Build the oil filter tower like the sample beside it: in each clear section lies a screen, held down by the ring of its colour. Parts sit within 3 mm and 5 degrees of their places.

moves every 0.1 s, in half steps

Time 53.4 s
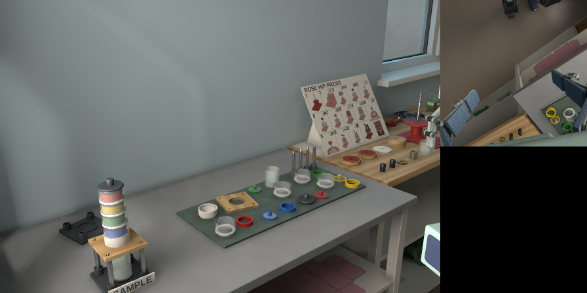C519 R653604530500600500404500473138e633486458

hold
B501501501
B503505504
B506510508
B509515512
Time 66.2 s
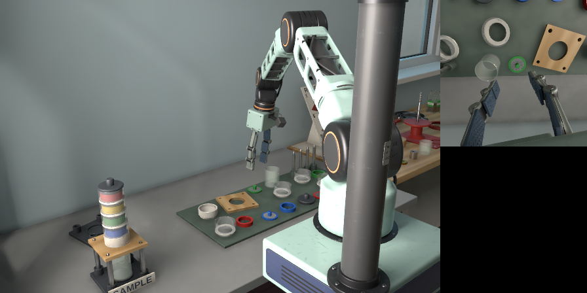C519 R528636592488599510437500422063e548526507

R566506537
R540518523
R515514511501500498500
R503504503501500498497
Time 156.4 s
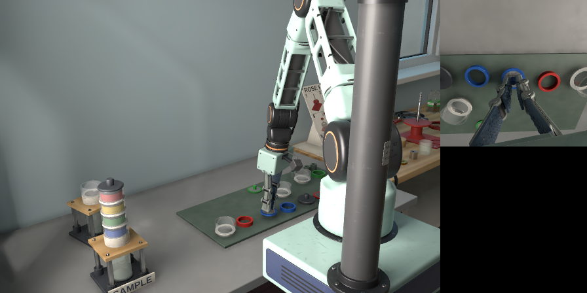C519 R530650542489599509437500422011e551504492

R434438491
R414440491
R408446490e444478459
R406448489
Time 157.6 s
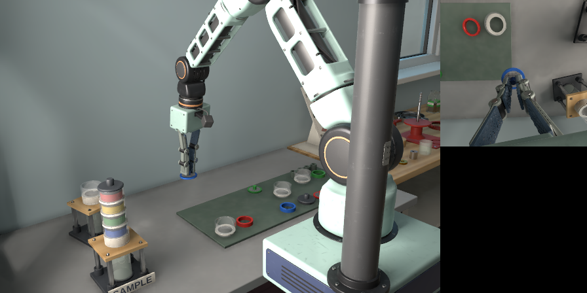C519 R470617535490599509437500422011e523497472

R395478489
R393484488
R395490489
R392494490
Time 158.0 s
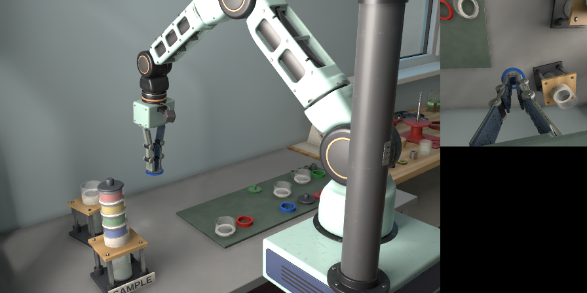C519 R447613532490599508437500422011e512504472

R392498490502500501500
R395498489
R393500488
R392500490
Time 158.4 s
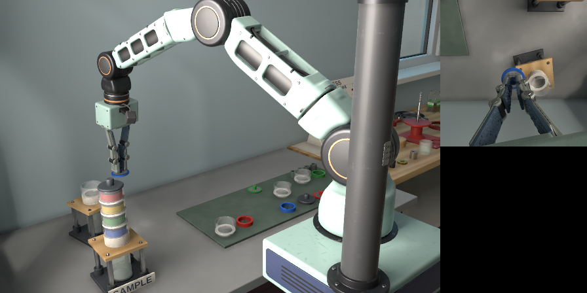C519 R424612529490599509437501422011e498518473

R397502490
R422512492
R455522497
R479516501
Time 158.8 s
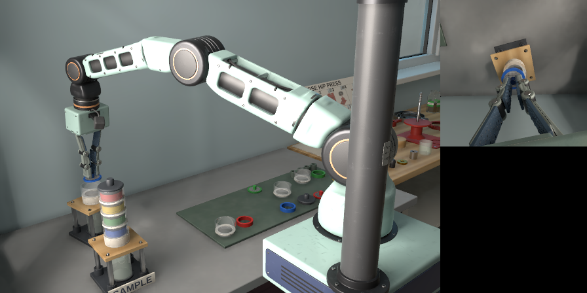C519 R407615527490599509437501422011e487536474

R492506503
R497502501
hold
R500500500
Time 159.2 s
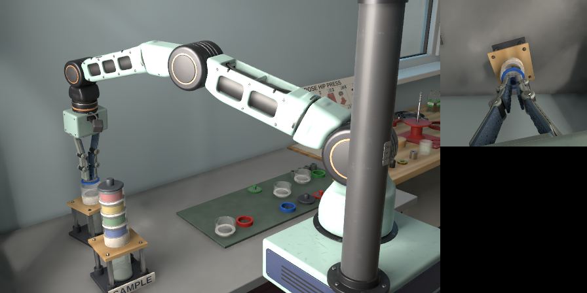C519 R406616528489599509437500422011e487537474

hold
hold
R500508500
R500516500501500498500
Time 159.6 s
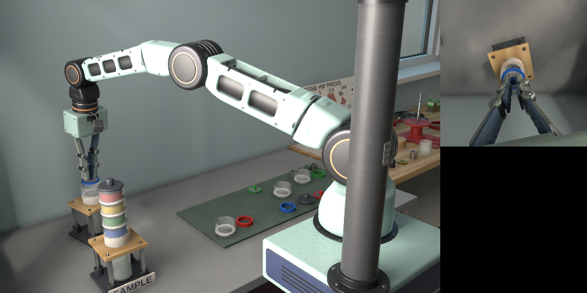C519 R406616528489599509437500422011e487537474

R500518500
R500516500
R500520500
R500526500
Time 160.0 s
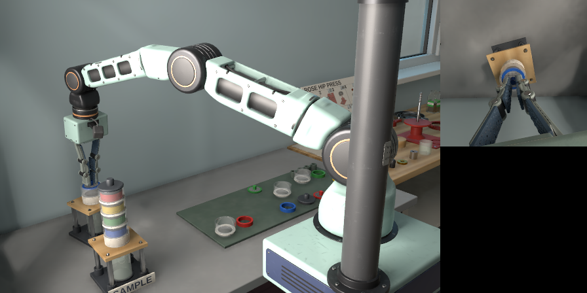C519 R406621528490599509437501422011e486538474

R500526500
R501522498
R501512498
hold
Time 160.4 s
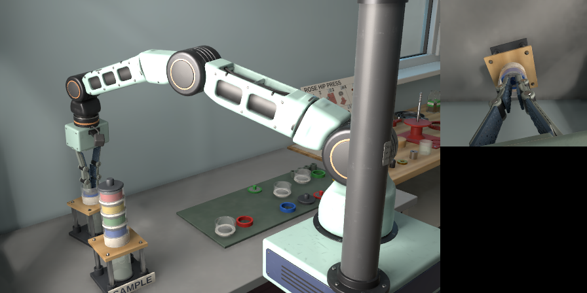C519 R406625527490599509437501422011e486539474

R500500500
hold
hold
R500502500500500500505
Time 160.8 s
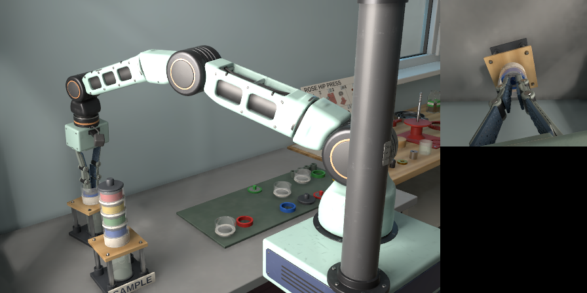C519 R406625527490599509437501422011e486539474

hold
hold
hold
R500488500
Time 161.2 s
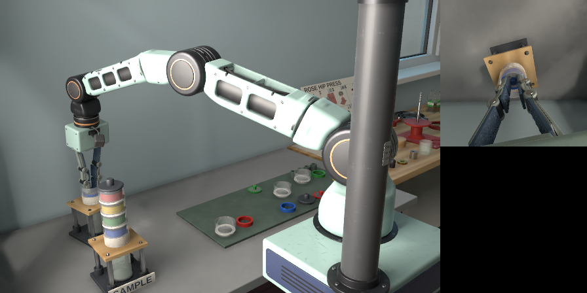C519 R406626527490599509437501422016e486539474

R500468500
R508452502
R527450504
R553460509500500500497
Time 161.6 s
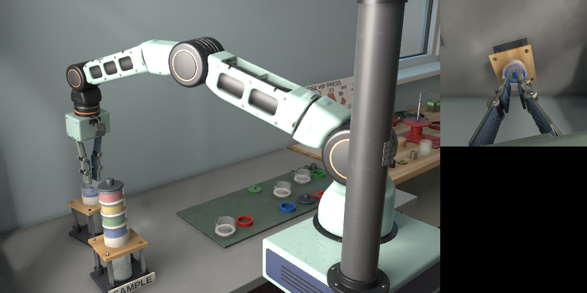C519 R409617528490599509437501422016e488533473

R581482516
R600502518498500499496
R606508518
R604508518
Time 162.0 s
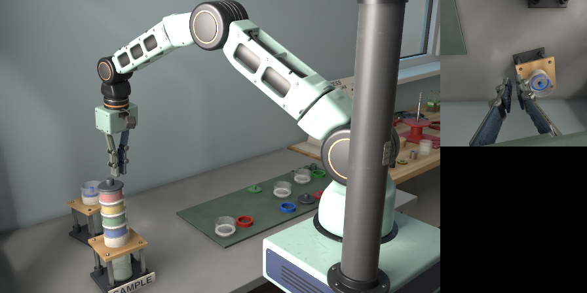C519 R428616532489599509437501422011e501516474

R606508518
R604508518
R604508518
R604508518500500500497
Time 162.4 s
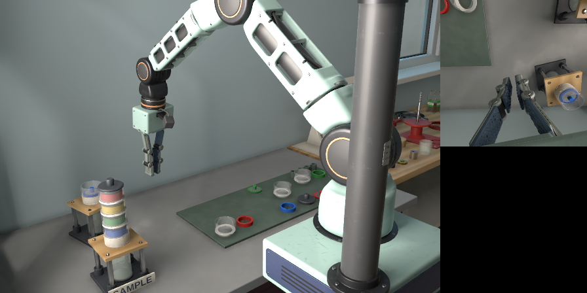C519 R448617535489599509437501422011e513505474

R603510519
R603510519498500499496
R603514519
R604518518499500497495
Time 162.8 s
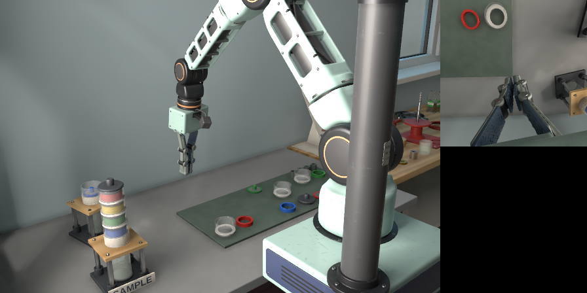C519 R474620540489599509437500422004e525499476

R602520517
R600522518
R602528519500500500500
R597532519
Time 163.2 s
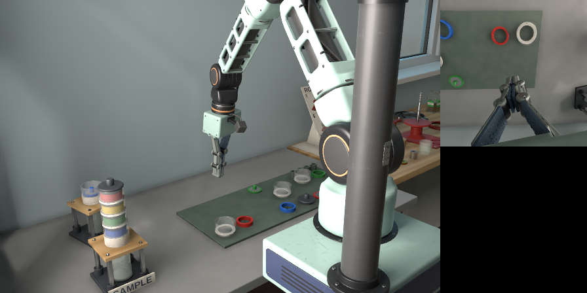C519 R497625544489599509437500422000e535497479

R597534519
R598538517
R596542516
R594544517
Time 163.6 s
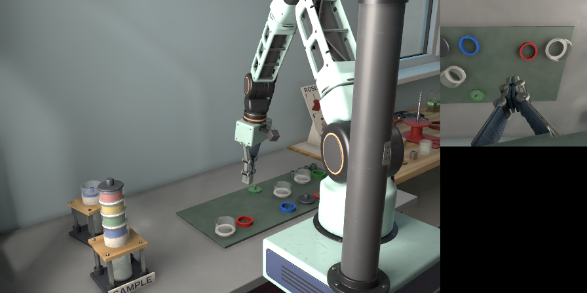C519 R518633548489599509437500422000e545499485

R594544517
R594544517
R594542517
R581542516500500500500
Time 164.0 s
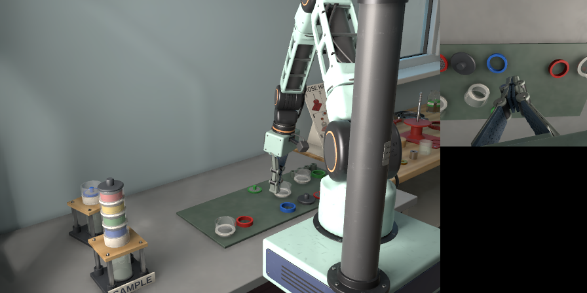C519 R539643551489599509437500422000e556504492

R553540509
R527532504
hold
R502502501
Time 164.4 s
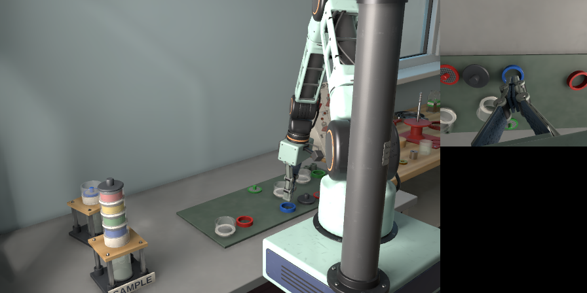C519 R547650553489599509437500422000e561508496

hold
hold
R500514500
R500530500
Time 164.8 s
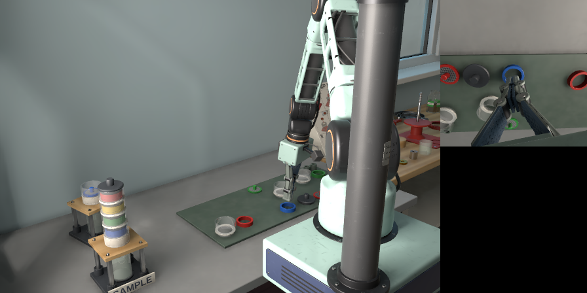C519 R546650553489599509437500422000e561509496

R500534500
R500526500
R500514500
R500506500500500500517
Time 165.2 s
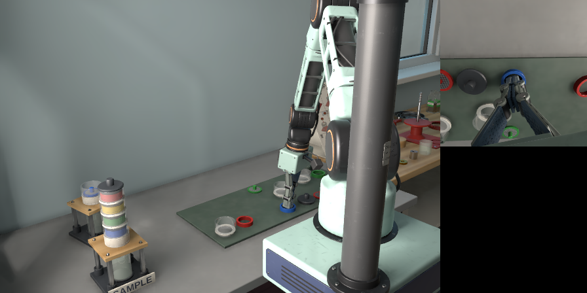C519 R547656553489599509437500422000e561512499

R500502500
hold
hold
hold
